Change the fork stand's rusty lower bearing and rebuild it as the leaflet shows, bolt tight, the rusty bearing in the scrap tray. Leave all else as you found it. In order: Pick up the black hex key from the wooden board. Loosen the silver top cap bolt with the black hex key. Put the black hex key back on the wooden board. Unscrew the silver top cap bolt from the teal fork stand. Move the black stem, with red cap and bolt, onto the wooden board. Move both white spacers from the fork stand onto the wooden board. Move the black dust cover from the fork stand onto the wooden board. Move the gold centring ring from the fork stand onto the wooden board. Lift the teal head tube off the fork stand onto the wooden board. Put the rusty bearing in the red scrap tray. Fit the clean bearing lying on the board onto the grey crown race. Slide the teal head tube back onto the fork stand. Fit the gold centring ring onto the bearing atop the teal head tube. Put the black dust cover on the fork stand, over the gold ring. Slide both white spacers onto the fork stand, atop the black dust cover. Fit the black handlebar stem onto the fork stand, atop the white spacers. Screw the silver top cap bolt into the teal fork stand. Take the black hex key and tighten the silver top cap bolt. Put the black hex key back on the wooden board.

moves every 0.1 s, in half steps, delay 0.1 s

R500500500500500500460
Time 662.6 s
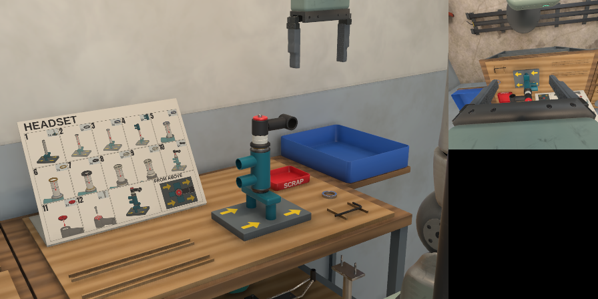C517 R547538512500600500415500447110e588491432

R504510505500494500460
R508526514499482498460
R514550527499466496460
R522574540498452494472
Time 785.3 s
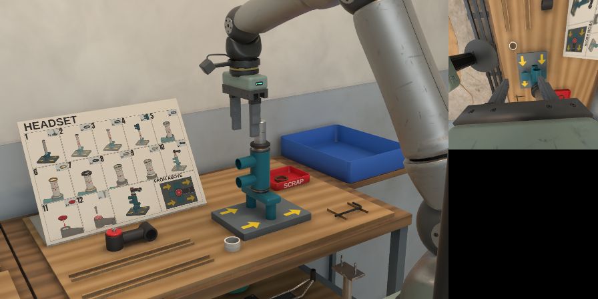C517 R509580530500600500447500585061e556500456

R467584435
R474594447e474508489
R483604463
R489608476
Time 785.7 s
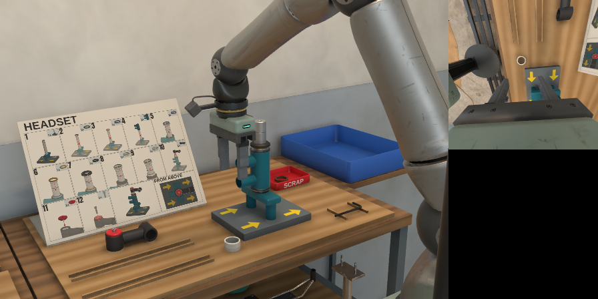C517 R503600516500600500447500585061e553500452

R495608491
R497600497
R500582500
R502560501
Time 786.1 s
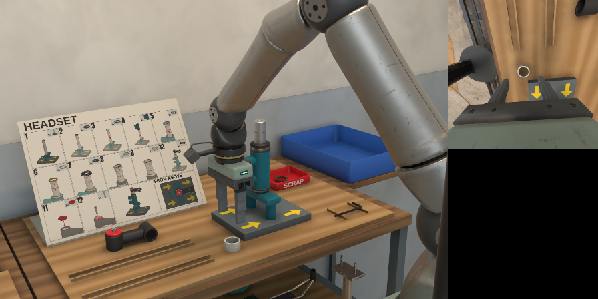C517 R502623514501600500447501585061e543506457

R502542499
R500530500
R500516500
R500504500
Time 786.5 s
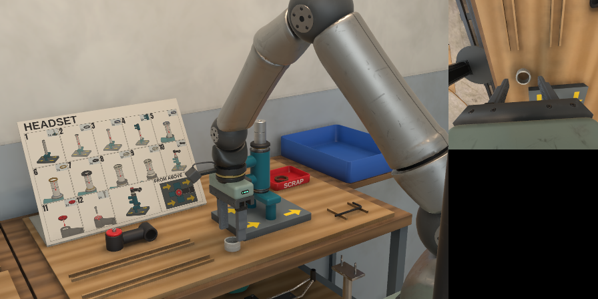C517 R502631515500600500447500585061e539510461

hold
hold
R500520500
R500538500
R498536501
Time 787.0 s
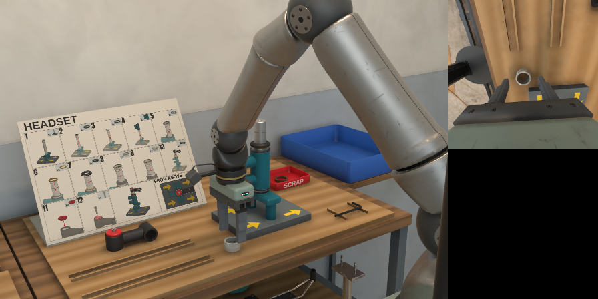C517 R502633515500600500447500585061e538511461

R500524500
R500512500
R500504500
hold
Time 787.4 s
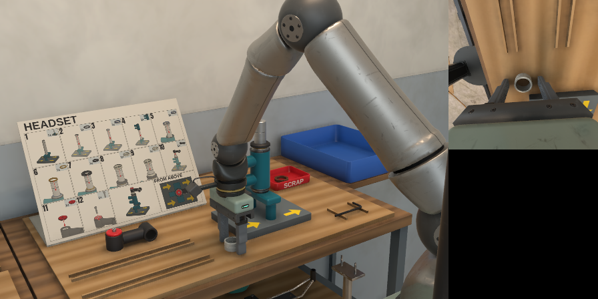C517 R502639515500600500447500585061e535514464

hold
R500500500500500500463
hold
hold
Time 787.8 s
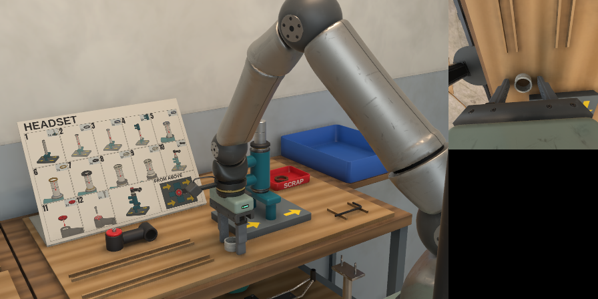C517 R502639515500600500447500585044e535514464

hold
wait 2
R500480500
R500454500
R500424500
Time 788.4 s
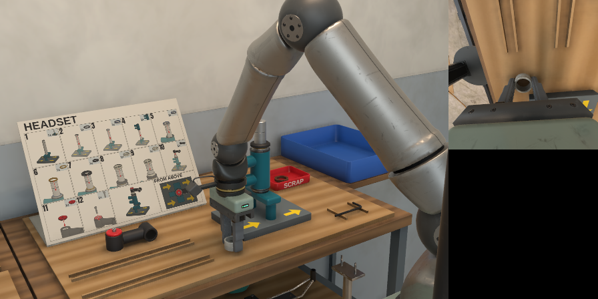C517 R502638515500600500447500585035e536513463

R500404500
R500388500
R501382502500500500500
R506382513
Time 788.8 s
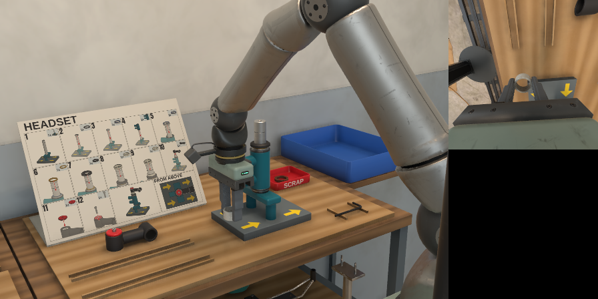C517 R502617515500600500447500585035e545505456

R514384525
R521394544
R530404560
R537418577
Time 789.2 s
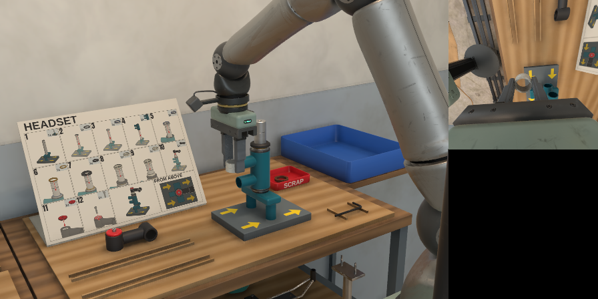C517 R504592520500600500447500585035e554500452

R542428588
R546436593
R545444591
R538470574
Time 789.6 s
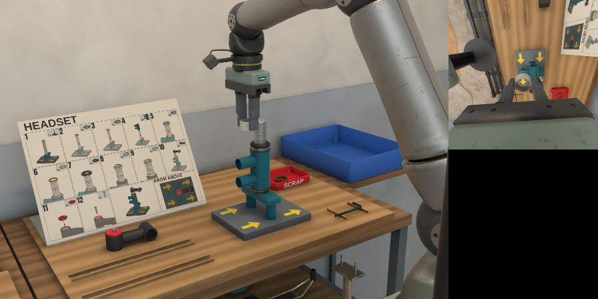C517 R513574538500600500447500585035e555501459

R526500555
R513518530
R505524511
R500518500
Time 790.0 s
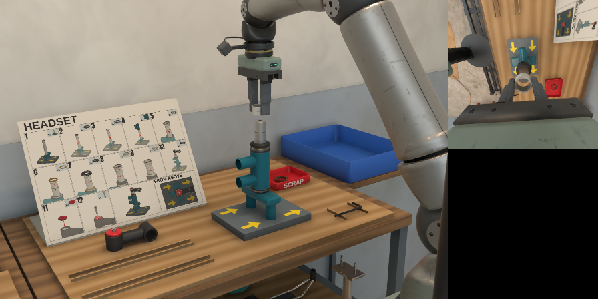C517 R519572551500600500447500585035e553505467

hold
hold
hold
R502506499
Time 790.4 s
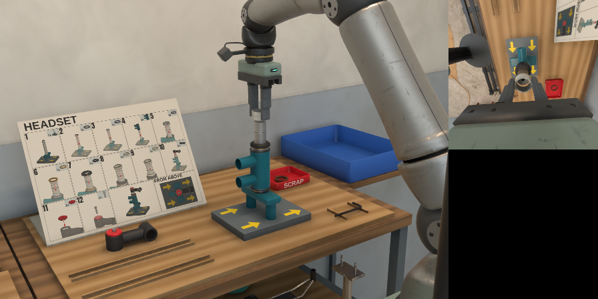C517 R520574551500600500447500585035e553505467

R502514499
R499516498
R499518498
R500528500
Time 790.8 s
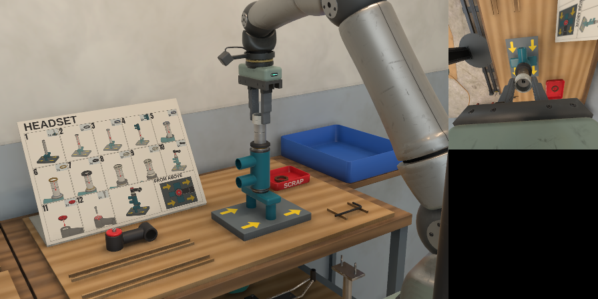C517 R520577550500600500447500585035e553505467

R500538500
R500540500
R500534500
R500528500
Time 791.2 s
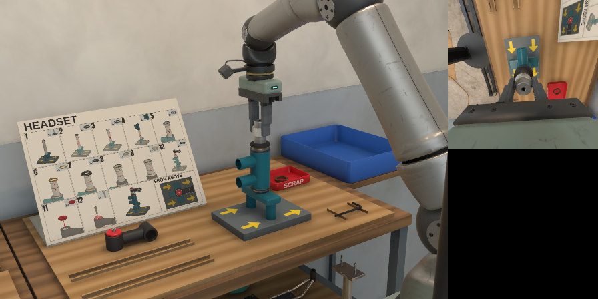C517 R520585551500600500447500585035e552506468

R500520500
R500510500
hold
hold
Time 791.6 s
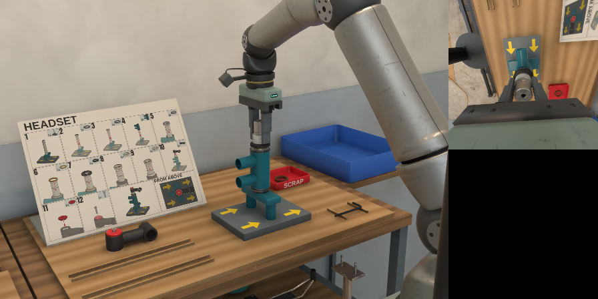C517 R520589551500600500447500585035e551507469

R500500500500500500527
hold
hold
hold
hold
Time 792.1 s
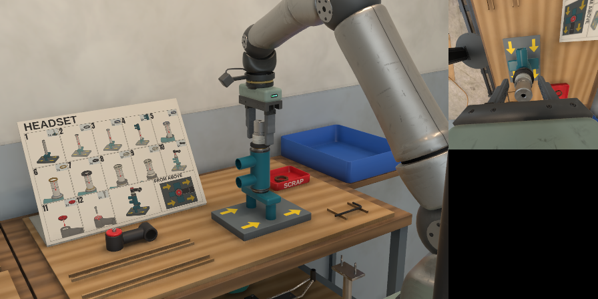C517 R520589551500600500447500585062e551507469

hold
R500480500
R498456499500496500500
R483432492500482500500
R465426485500464500500
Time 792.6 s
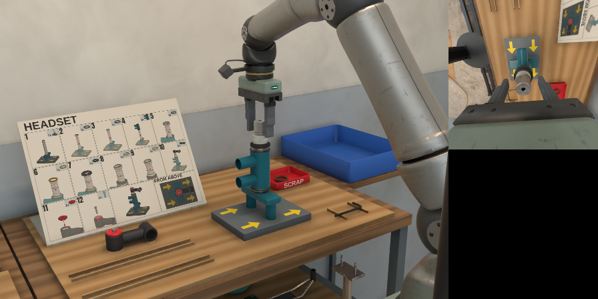C517 R519582550500600500445500583062e552506468

R439458476500436500500
R418502469500412500500
R407536466500400500500
R406552465500400500500
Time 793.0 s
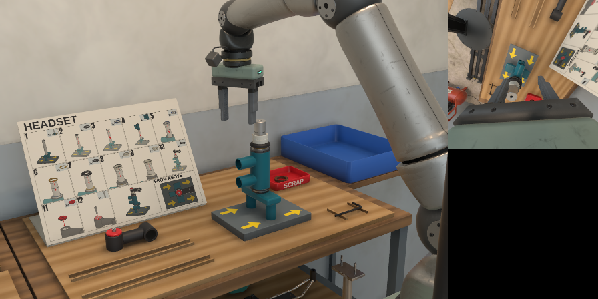C517 R504576545500600500410500543062e551506467

R406560465500400500500
R406560463500400500500
R406560463500402500500
R406560463500402500500
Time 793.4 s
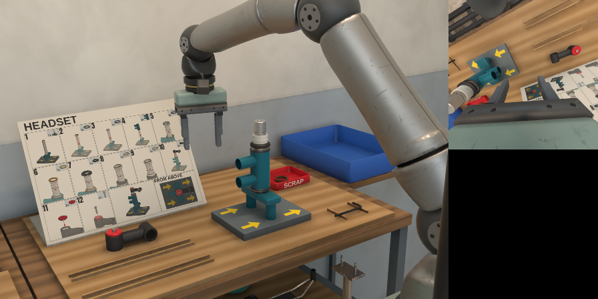C517 R484589536500600500405501468062e543511470

R406560465501402502500
R406560465499404502500
R406560465500404500500
R406560465500404500500
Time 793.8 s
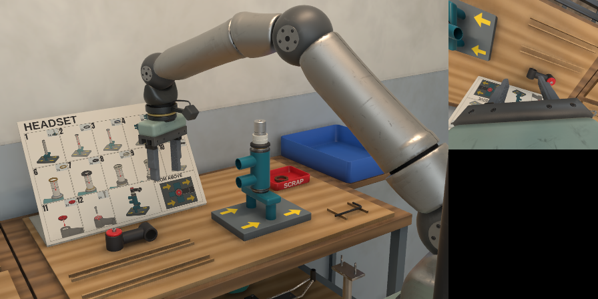C517 R463603529500600500453500412062e534521474

R408558462501404502500
R409560466501406502500
R418558468501412502500
R432552474500426500500
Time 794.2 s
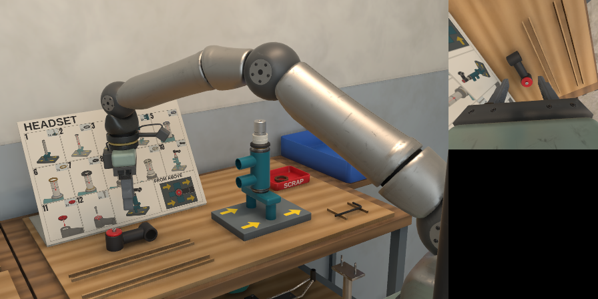C517 R442616521500600500523500403062e522536478

R460542484500450500500
R486536494501474502500
R498518501
hold
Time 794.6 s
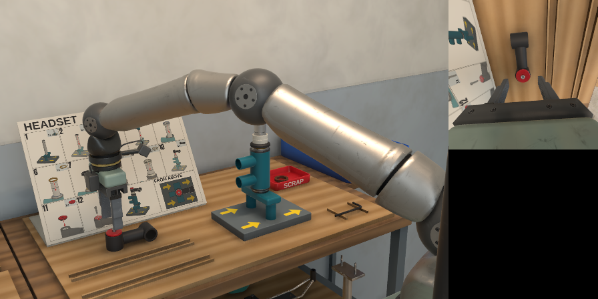C517 R435625518500600500554500416062e515547479

hold
R502500499
hold
hold
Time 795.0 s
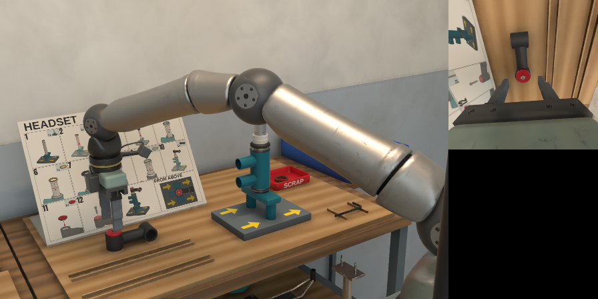C517 R435625518500600500553500415062e515547479

R501522502
R501544502
R499554502
R500550500
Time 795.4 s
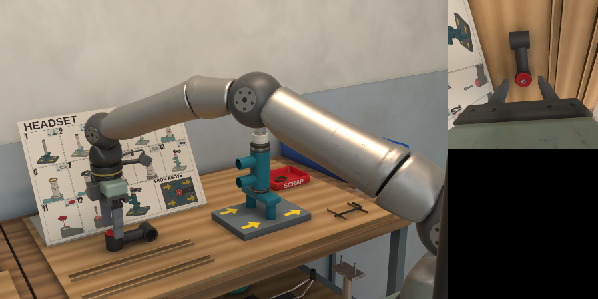C517 R435631518500600500553500415062e514548480

R499538498
R500526500
R500512500
hold
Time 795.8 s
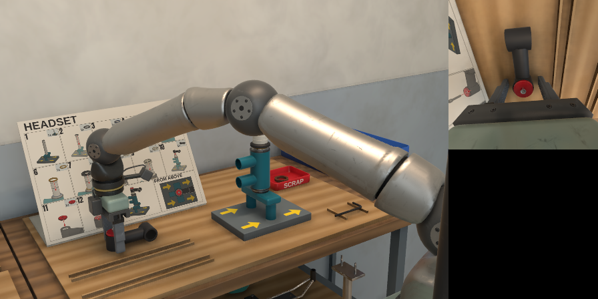C517 R435639518500600500553500415062e513552481

hold
hold
R500500500500500500466
hold
hold
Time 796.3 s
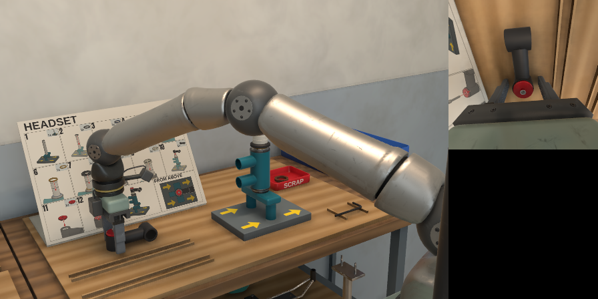C517 R435639518500600500553500415053e513552481

hold
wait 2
R500480500
R500456500
R500426500
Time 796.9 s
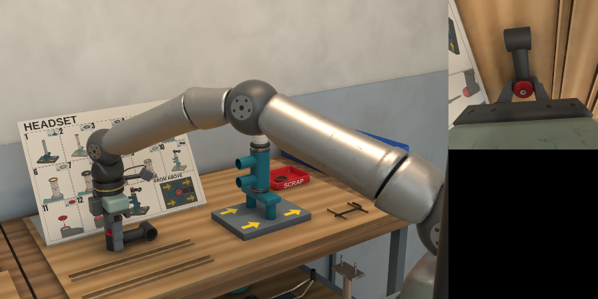C517 R435637518500600500553500415038e513551480

R498404501499500498500
R500388500
R502384501
R514382506
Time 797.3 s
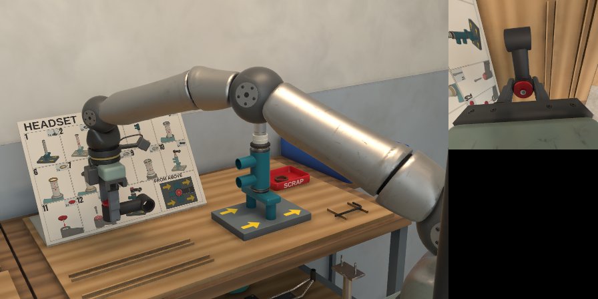C517 R435617518500600500553500415038e515545478

R528388511
R552400520
R573416529
R591436534
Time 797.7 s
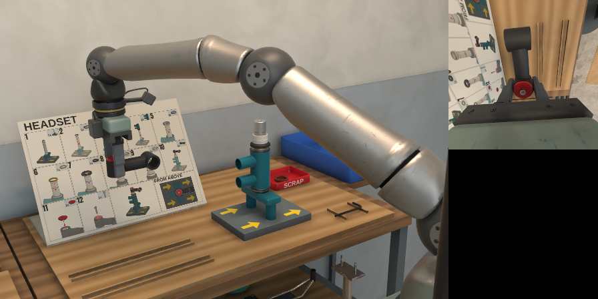C517 R441593520500600500553500415038e521536478

R600452538
R605460540501502498500
R605462540
R605462540
